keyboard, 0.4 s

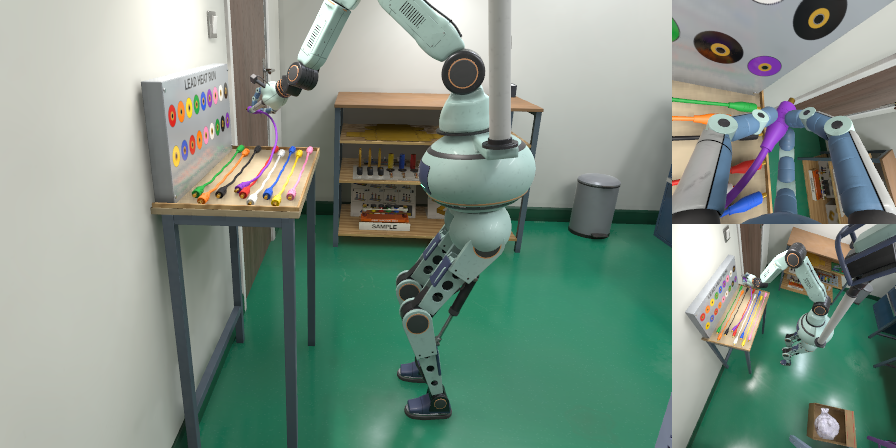R -270 262 1765, -68 47 57, 49 -29 82, 13, tips 0 -16 146, 9 5 143, -13 12 146. Base. Camera 1245, 1 36 93, 100 -1 0

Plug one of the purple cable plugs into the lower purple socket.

> a4 f6 w4 i1 q21 j2 x1 thumb 0 1 -1 index -1 -1 -1 middle 1 0 -2
